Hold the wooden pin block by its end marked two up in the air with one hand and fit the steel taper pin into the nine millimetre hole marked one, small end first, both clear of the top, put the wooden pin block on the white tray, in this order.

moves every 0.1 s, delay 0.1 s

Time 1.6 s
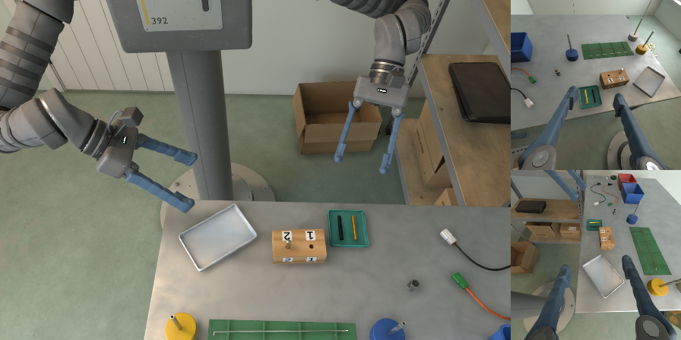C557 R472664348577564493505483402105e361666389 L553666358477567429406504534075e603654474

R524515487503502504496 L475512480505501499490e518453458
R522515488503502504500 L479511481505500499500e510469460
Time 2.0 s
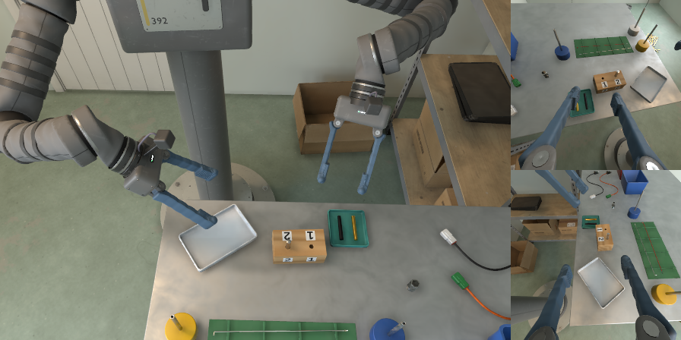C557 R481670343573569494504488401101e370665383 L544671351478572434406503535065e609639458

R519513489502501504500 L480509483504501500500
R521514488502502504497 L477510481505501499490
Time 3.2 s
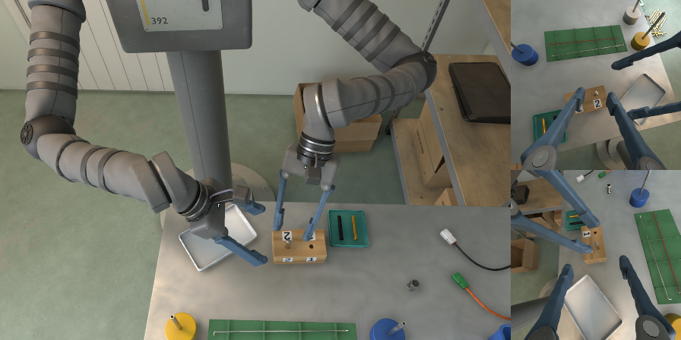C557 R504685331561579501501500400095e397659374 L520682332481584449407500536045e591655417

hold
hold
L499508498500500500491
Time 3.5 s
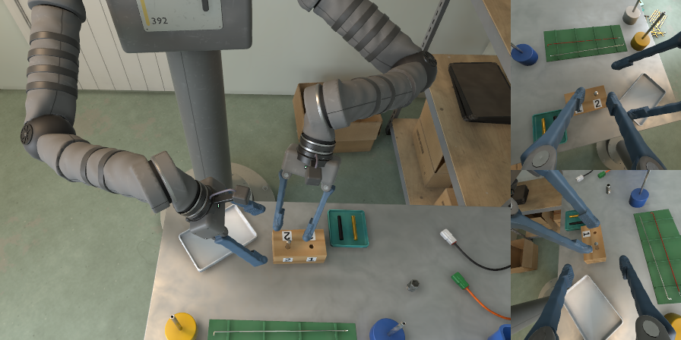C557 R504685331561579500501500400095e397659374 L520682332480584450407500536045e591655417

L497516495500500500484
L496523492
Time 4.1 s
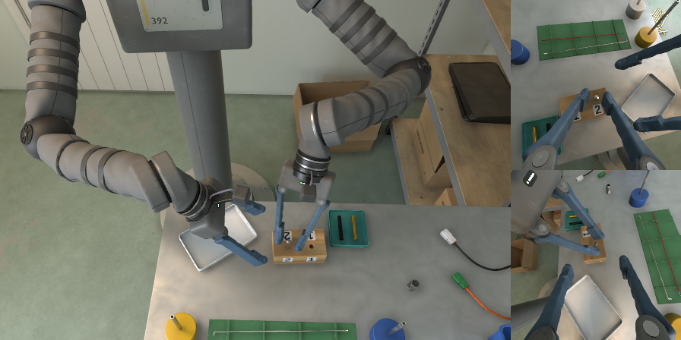C557 R504685331561579500501500400095e397659374 L518691328480584450407500536026e589659417

L499505497
L499502499
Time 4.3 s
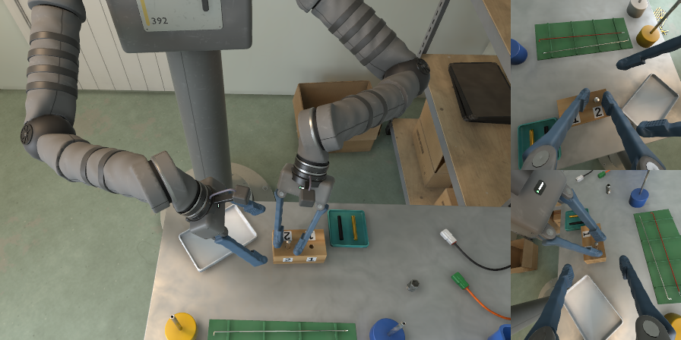C557 R504685331561579500501500400095e397659374 L518692328480584450407500536026e588659417

hold
hold
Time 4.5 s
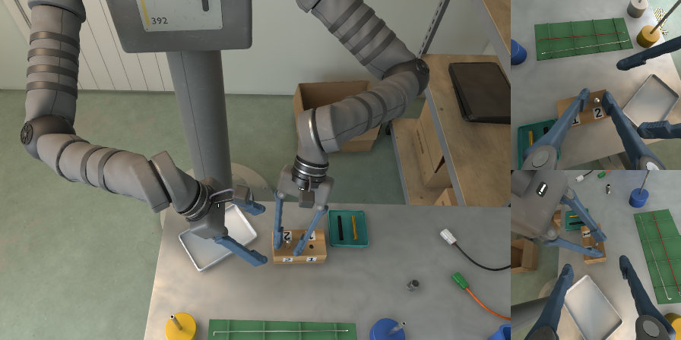C557 R504685331561579500501500400095e397659374 L518693328480584450407500536026e588659417

L500500500500500500474
hold
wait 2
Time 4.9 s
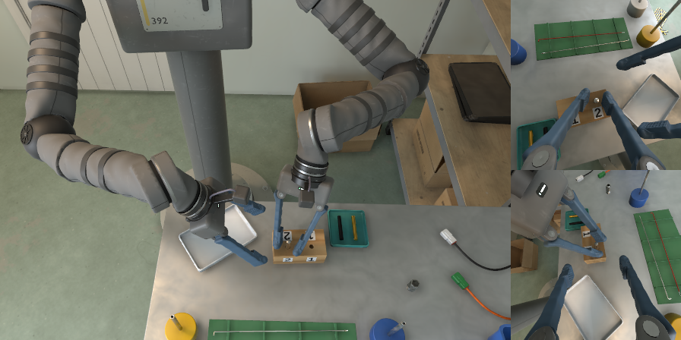C557 R504685331561579500501500400095e397659374 L518693328480584450407500536026e588659417

hold
hold
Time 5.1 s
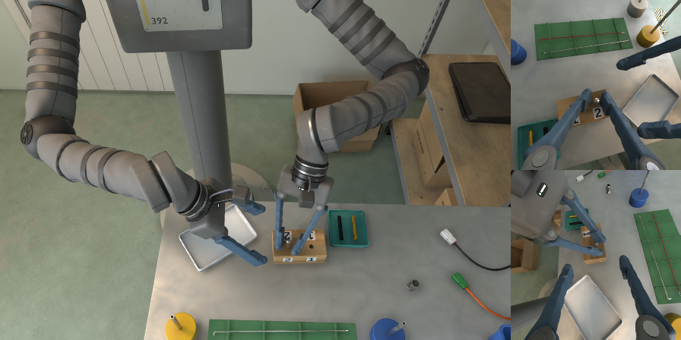C557 R504685331561579500501500400095e397659374 L518693328480584450407500536008e588659417

hold
hold
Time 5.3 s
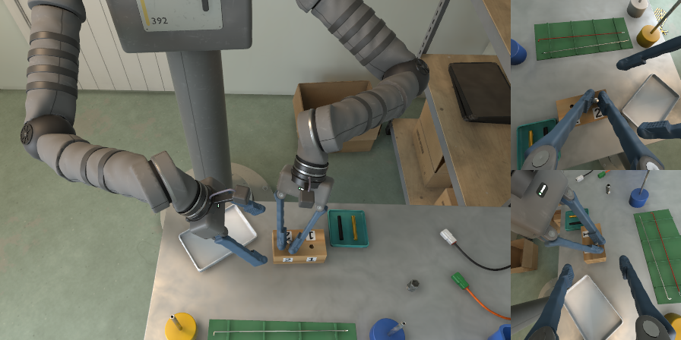C557 R504685331561579500501500400095e397659374 L518693328480584450407500536007e588659417

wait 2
L500496500
L500492500
L500485500
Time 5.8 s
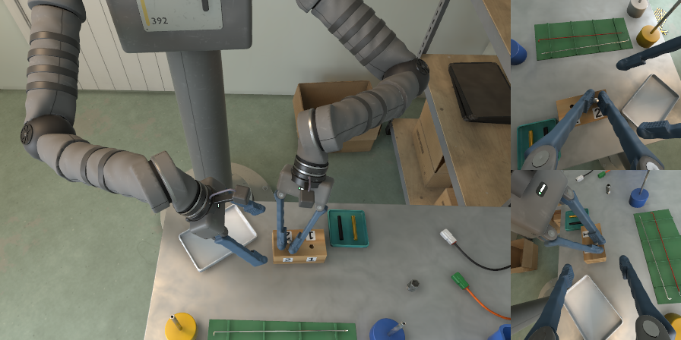C557 R504685331561579500501500400095e397659374 L518692328480584450407500536007e588659417

L500480500
L500476500
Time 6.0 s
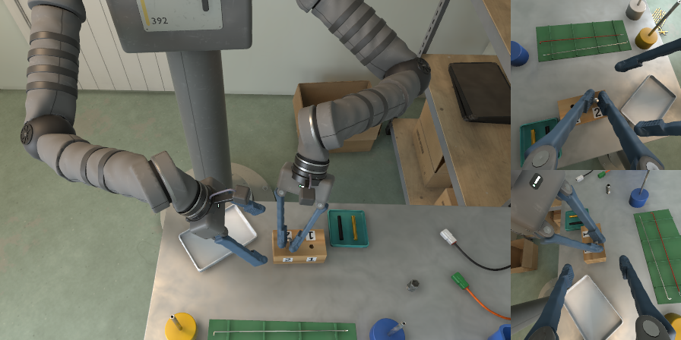C557 R504685331561579500501500400095e397659374 L518688328480584450407500536007e588657416

R501501500 L500473500
R504504500 L501471500
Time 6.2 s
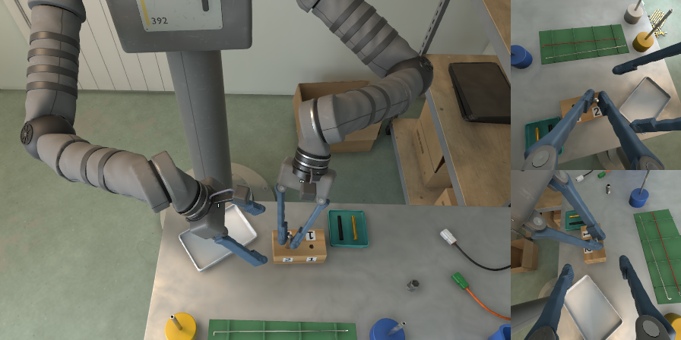C557 R504685331561579500501500400095e397659374 L518685328480584450407500536007e589656415

R509508501501500500496 L504470500500499500500
R515514502 L515468500500496500500
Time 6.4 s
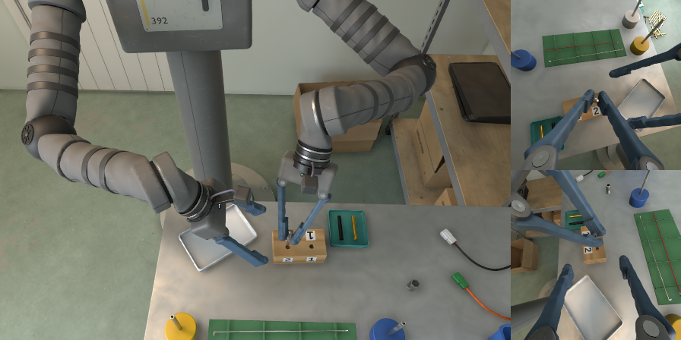C557 R505686331561579501501500400095e398659374 L518679328481584450407500536007e589652413

R520518502500500500495 L527465500500493500500
R519518502 L533466500500491500500
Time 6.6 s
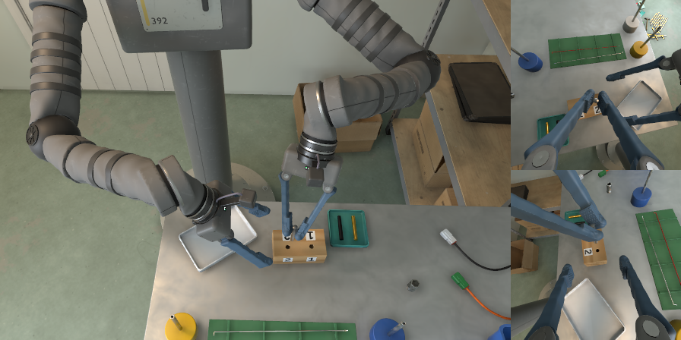C557 R507688331561579501501500400095e399660374 L520675328482584449406500534007e590651412

R515514502 L531471501500492500500
R509508501 L520482501500494500500
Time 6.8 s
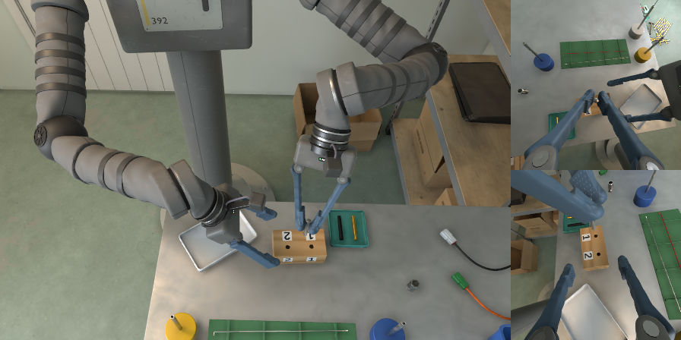C557 R511691332561579501502500400090e403661375 L528667328485584448404500528007e594645414

L510491500
hold
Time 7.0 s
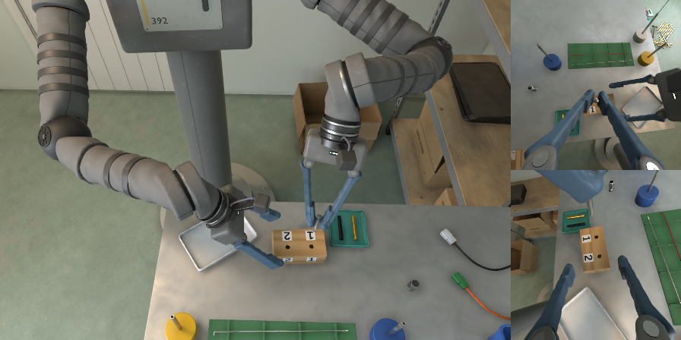C557 R512692332561579501501500400090e404661375 L530665328486584448403500526007e594644415

hold
hold
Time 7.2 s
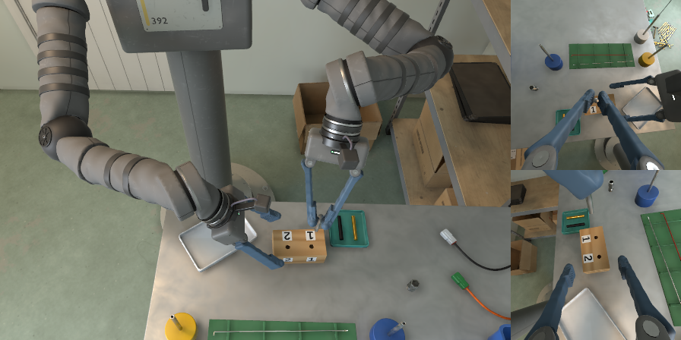C557 R512692332561579501501500400090e404661375 L530665328486584448403500525007e595644415

R504505500500500500497
R507510500500500500491
R512517500
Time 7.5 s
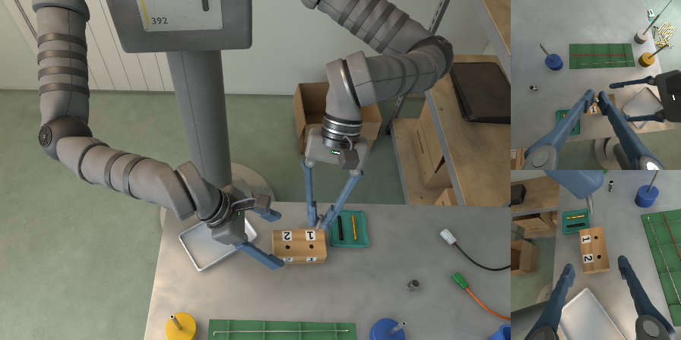C557 R512693332561579501501500400090e404661375 L530665328487584447403500525007e595644415

R513520500500500500495
R513520500
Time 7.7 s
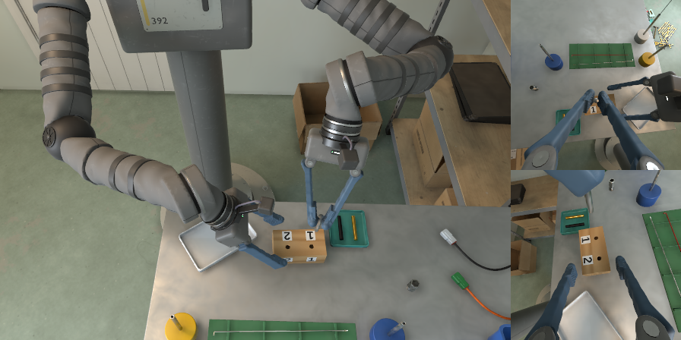C557 R514695332561579501501500400081e406662376 L530665328487584448403500525007e595644415

R511516500
R508511500
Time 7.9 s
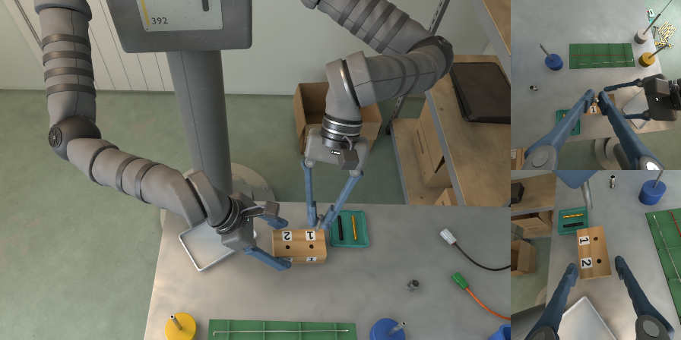C557 R517700332561579501502500400078e410663377 L530665328487584448403500525007e594644414

R504506499500500500500
hold
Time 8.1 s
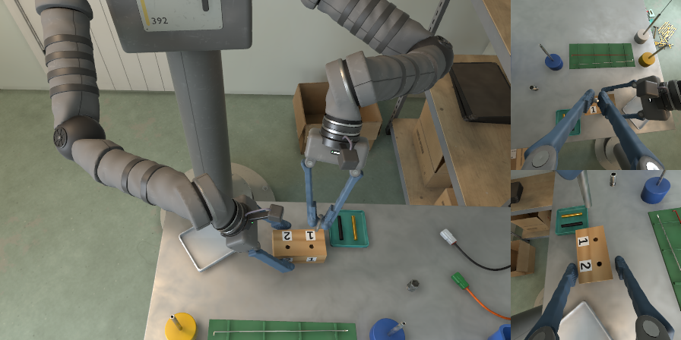C557 R518701332561579501501500400078e410664377 L530665328487584448403500525007e594644414

R501501500
hold
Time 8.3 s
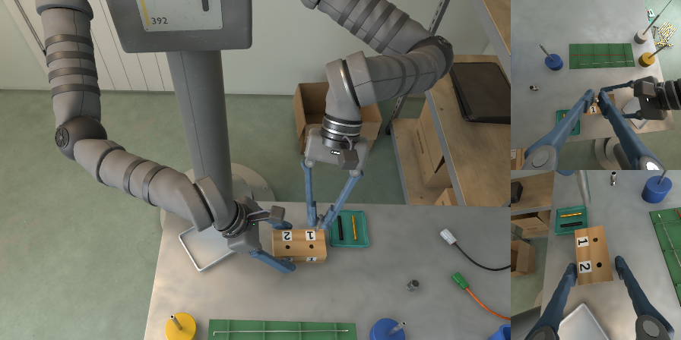C557 R519702332561579501502500400078e411664378 L530665328486584448403500525007e595644415

R500500500500500500467
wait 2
R500500500
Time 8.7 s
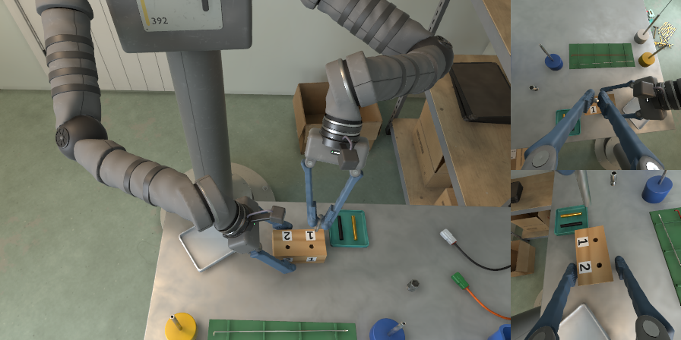C557 R519702332561579501502500400078e411664378 L530665328486584448403500525007e595644415

hold
hold
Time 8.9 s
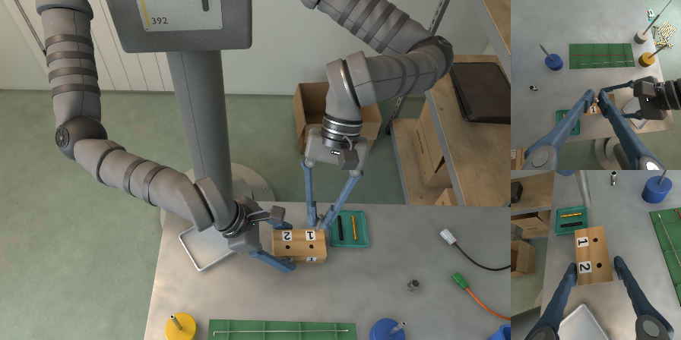C557 R519702332561579501502500400065e411664378 L530665328486584448403500525007e595644415

hold
hold
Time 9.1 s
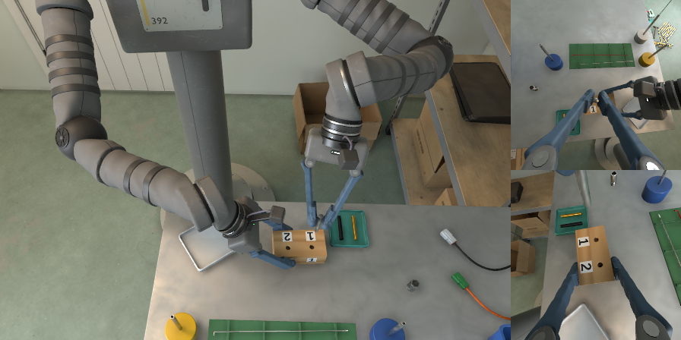C557 R519702332561579501502500400059e411664378 L530665328486584448403500525007e595644415

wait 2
R500495500e501501501
R499488500
R496479499500496500500 L496500501
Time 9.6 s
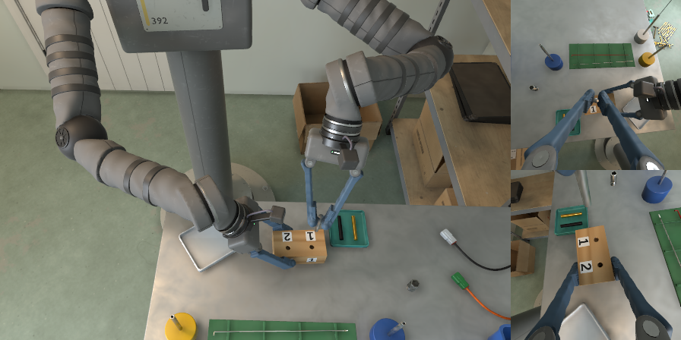C557 R519702332561579501502500400059e411664378 L530665328486584448403500525007e595644415

R491473497499491500500 L491501502
R485471496499486500500 L485501502
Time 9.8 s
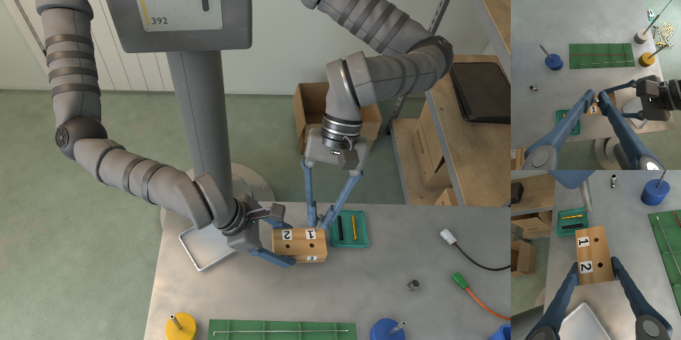C557 R518699332561579502503500400059e411663377 L530665328486584448403500525007e594644414

R481472495499482501500 L482502502e496496491
R480474495500481501500 L481502502
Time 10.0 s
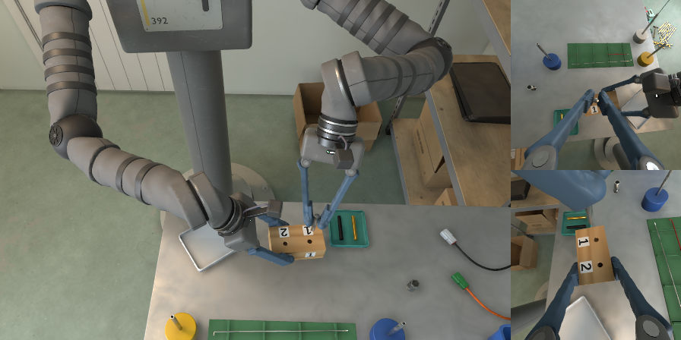C557 R516694331561579506510499401059e410659374 L528665328487584448403500525007e594644413

R481475495500483501500 L483502502
R487480496500488500500 L487503502
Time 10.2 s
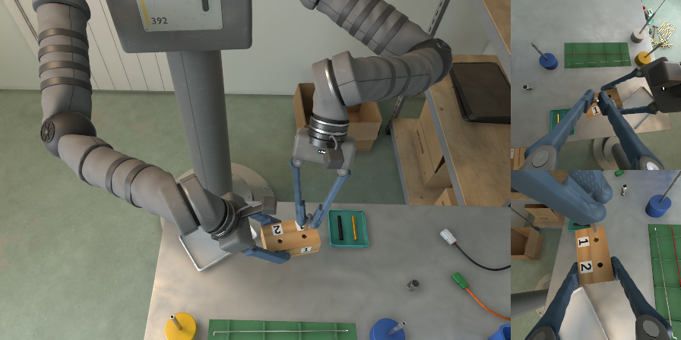C557 R512689330559580513522499402059e409653372 L524666328487584447403500525007e593643412

R492486498 L492502501e499497497
L496502501e501496499
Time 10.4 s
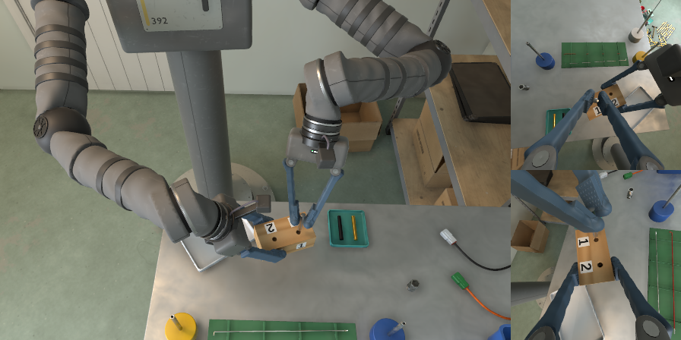C557 R510685329557580517530499405059e409649370 L522666329487584447403500525007e592643410

R499497500 L499501500500501500500
hold
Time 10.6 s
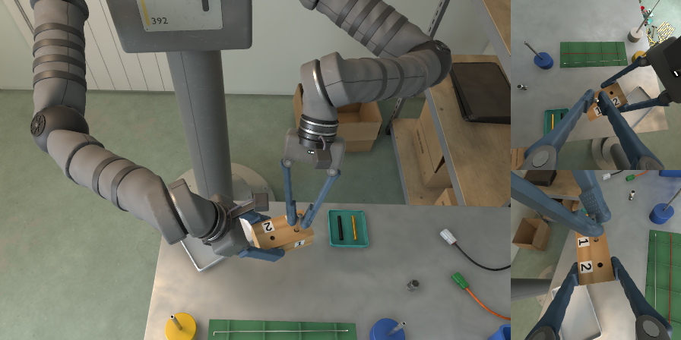C557 R509684329557580519532499405059e408647369 L521667329487584447403500525007e592642410

L500500500
hold
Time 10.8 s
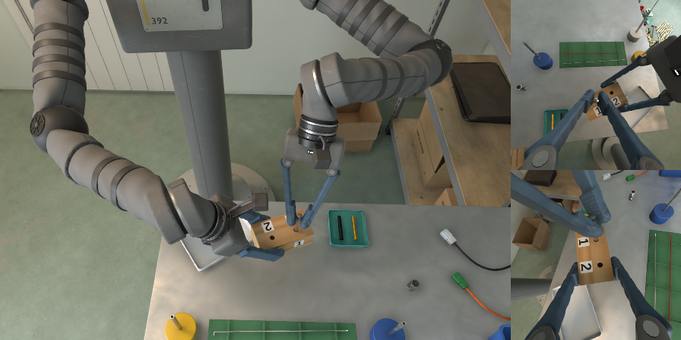C557 R509684329557580519532499405059e408647369 L521667329486584448403500526007e592642410

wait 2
L500500501
L500500501499500500500
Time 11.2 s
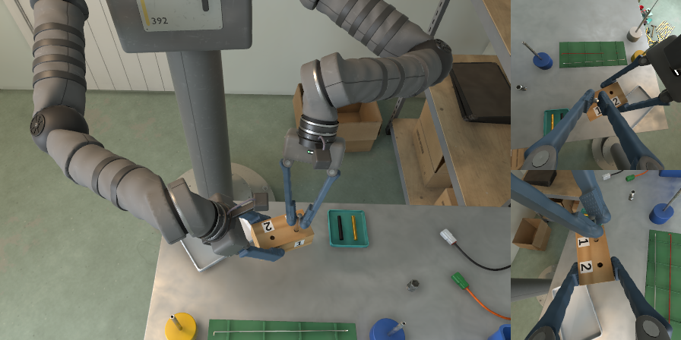C557 R509684329557580519532499405059e408647369 L521667329486584448403500526007e592642410

L500501501498500500500
L500503501
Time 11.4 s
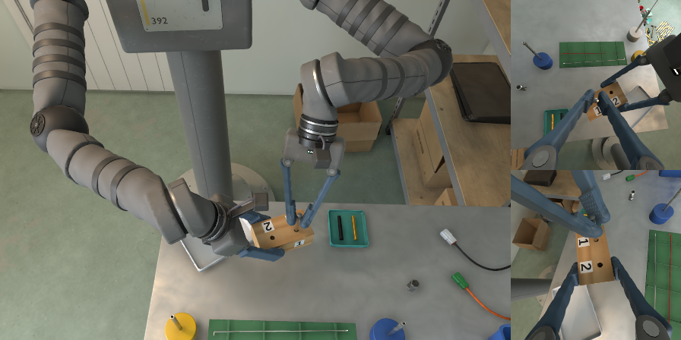C557 R509684329557580519532499405059e408647369 L521667329486584447403500526007e592643410

L500505500
L500506500
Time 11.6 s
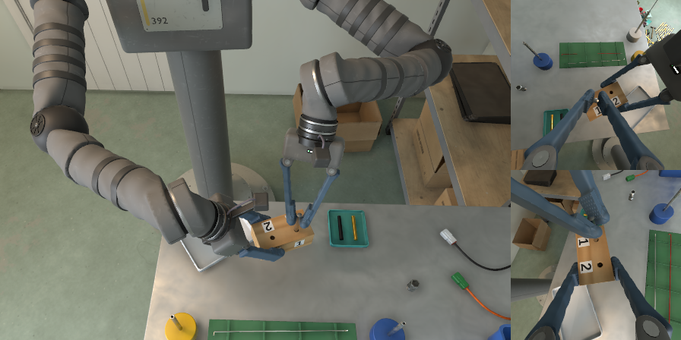C557 R509684329557580519532499405059e408647369 L521667329486583446403501526007e592643411

L500506500
L500507500
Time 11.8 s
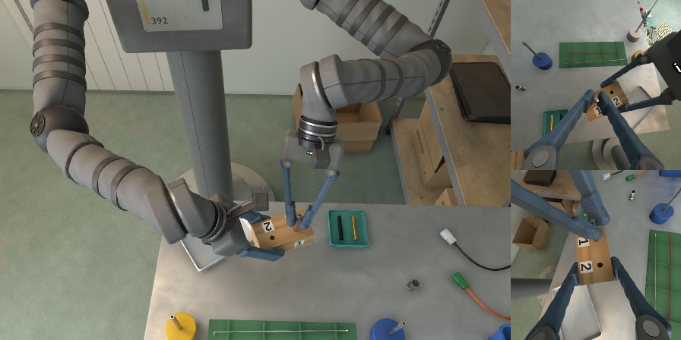C557 R509684329557580519532499405059e408647369 L521669329486583446403501526007e592644411

L500507500
L500507500
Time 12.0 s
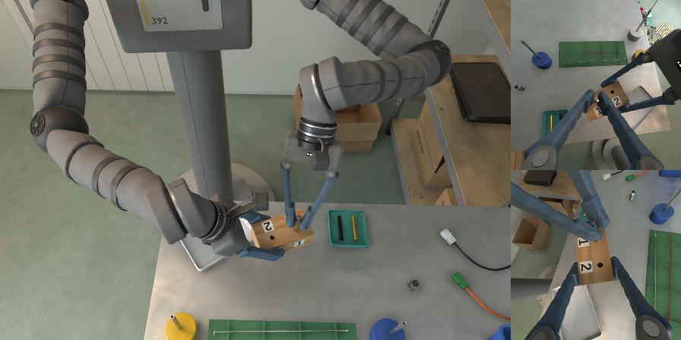C557 R509684329557580519532499405059e408647369 L521670329486583446403501526007e592644411

L500506500
L500506500
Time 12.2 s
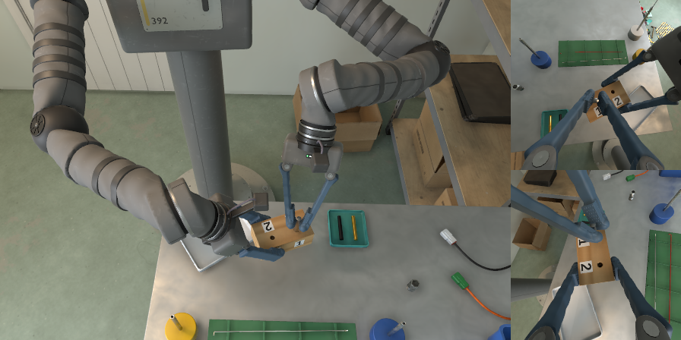C557 R509684329557580519532499405059e408647369 L521671329486583446403501526007e592645412

L500506500
L500507500
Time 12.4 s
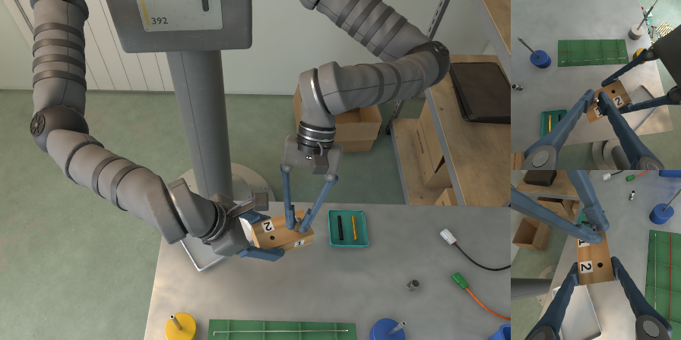C557 R509684329557580519532499405059e408647369 L521672329486583446403501526007e592645412

L500507500
L500507500
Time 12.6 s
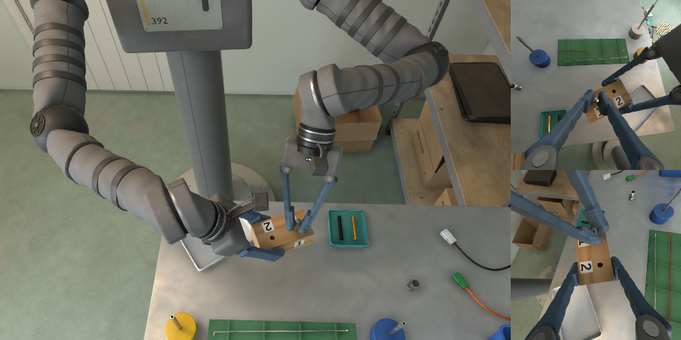C557 R509684329557580519532499405059e408647369 L521673329486583446403501526007e592646412

L500506500
L500505500
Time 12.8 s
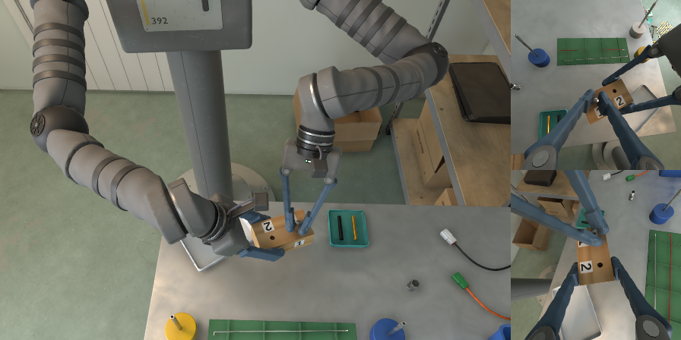C557 R509684329557580519532499405059e408647369 L521674329486583446403501526007e592646413

hold
hold
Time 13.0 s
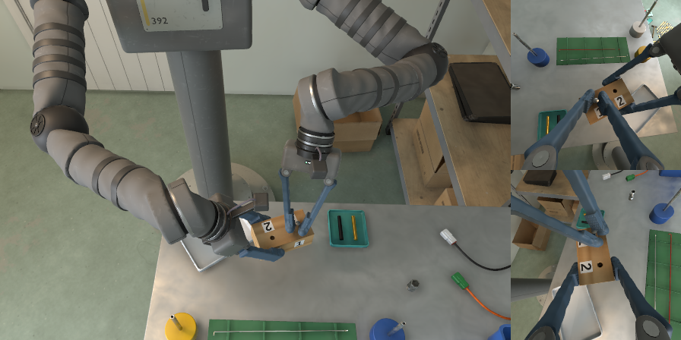C557 R509684329557580519532499405059e408647369 L521675329486583446403501526007e592647413

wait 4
L500501500500500500513
hold
hold
hold
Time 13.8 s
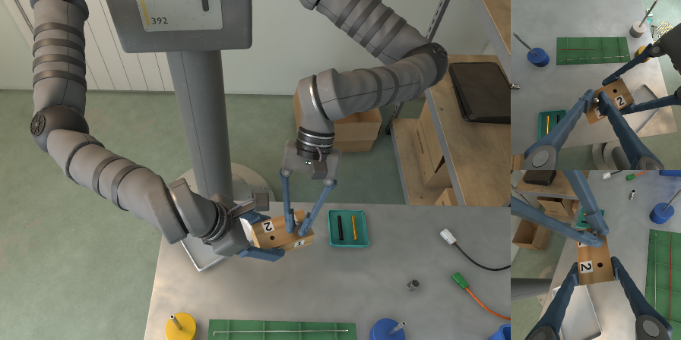C557 R509684329557580518532499405059e409647369 L521675329486583446403500526007e592647413

hold
hold
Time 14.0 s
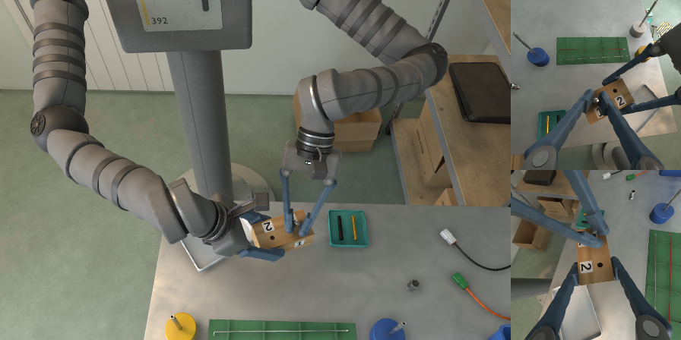C557 R509684329557580518532499405059e408647369 L521675329486583446403500526020e592647413

hold
hold
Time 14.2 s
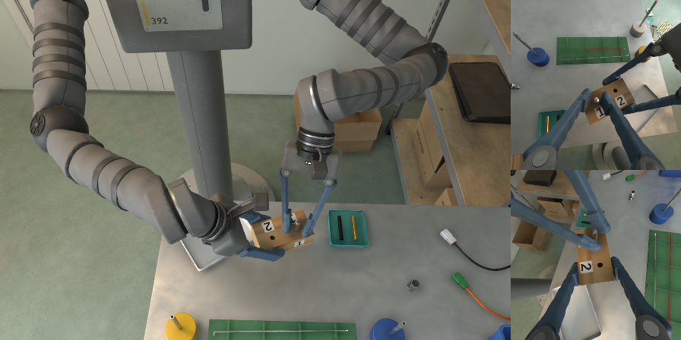C557 R509684329557580519532499405059e408647369 L521675329486583446403500526020e592647413

L500494502500500500508
R500500500 L501487505500499500519
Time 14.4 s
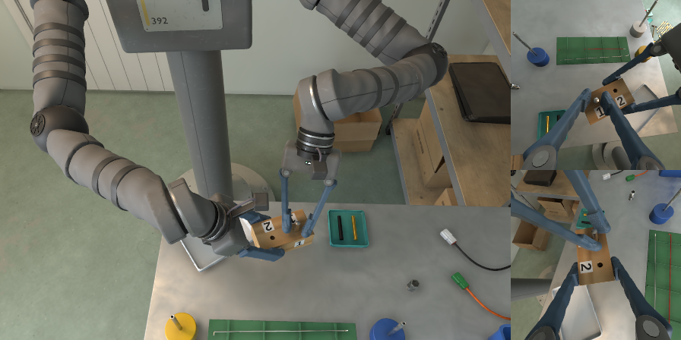C557 R509684329557580519532499405059e408647369 L521675329486583446403500526020e592647413

R500500500 L502477509
R498501500 L504470513500498500512
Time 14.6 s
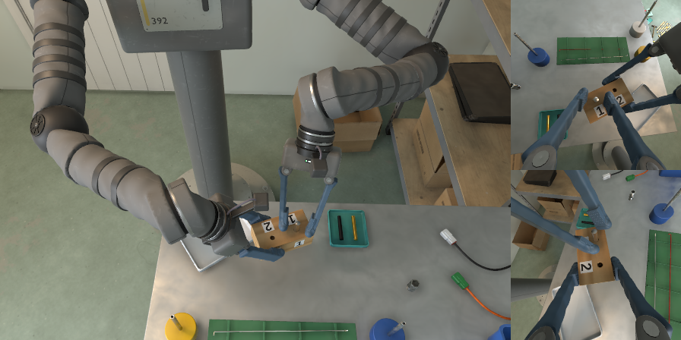C557 R509684329557580519532499405059e408647369 L521674330486583446403500526039e593646413

R492501502500499500500 L508466516500494500500
R483502504501497500500 L512465518500490500513
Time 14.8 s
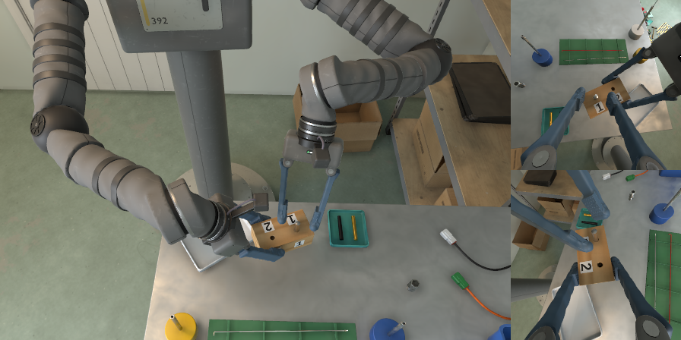C557 R509684329557580519532499405059e408648369 L522667332487583446403500524051e594642413

R467504507501495500500 L515465519500486500500e509470500
R453507509502493499500 L517467520500484500506e509467500
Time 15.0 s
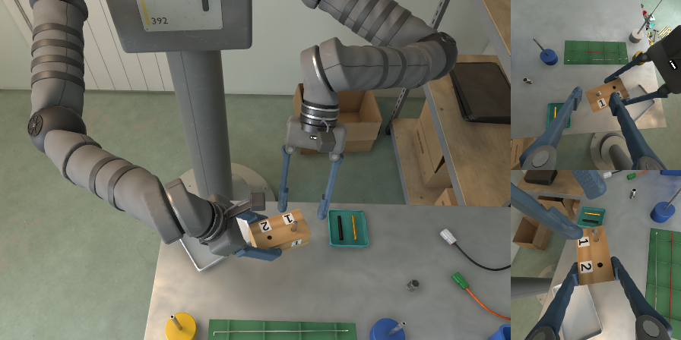C557 R507684330557580519533499406059e406648369 L523663335490583445402500519064e595640413

R443511512501491499500 L515473517501485500500e507467500
R441515513501491499500 L511480513501488500500e505473500
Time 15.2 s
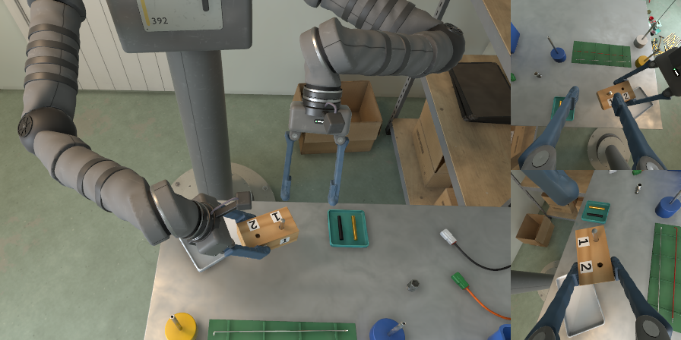C557 R499686331556580522536500407059e400649370 L526657338495583444401500510070e597634413

R447519512501492500500 L506489507e503482499
R455521509501493500500 L503495503
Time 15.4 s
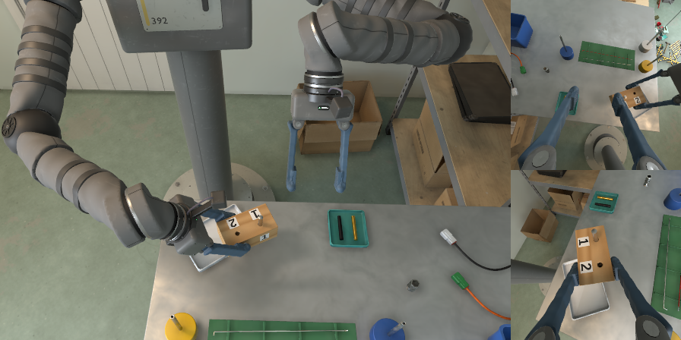C557 R489688334555580525541500409059e391652371 L529653341499583444400500502070e598629414

R469519506501495500500
R481515504
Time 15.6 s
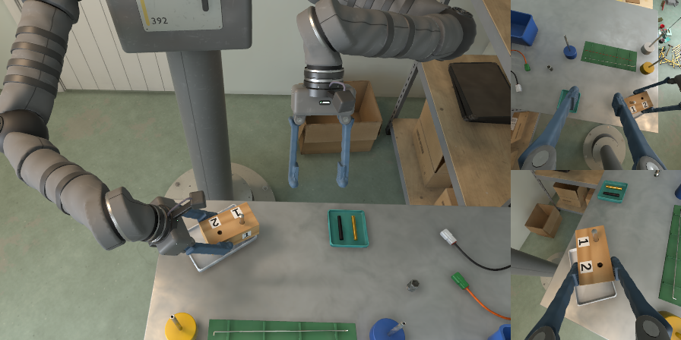C557 R481692336554579527545500411059e384653373 L529652342500583444400500500070e598627414

hold
R497504501
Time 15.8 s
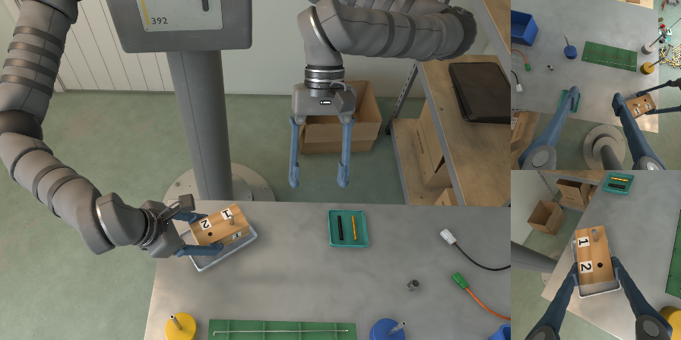C557 R476695337554579529547500412059e380655374 L529651341500583444400500500070e599627414

hold
hold
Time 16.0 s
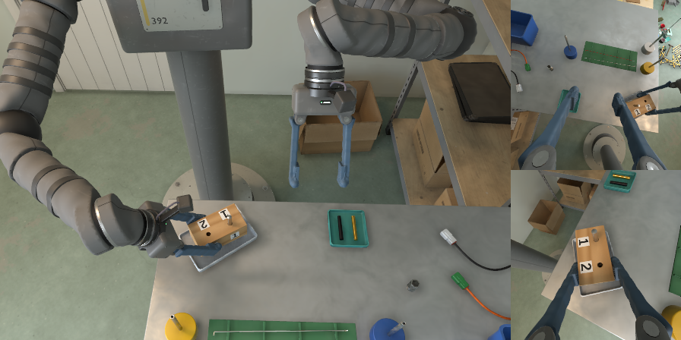C557 R476696337553579529547500412059e380655374 L529651341500583444400500500070e598627414

hold
R500504501e501506503
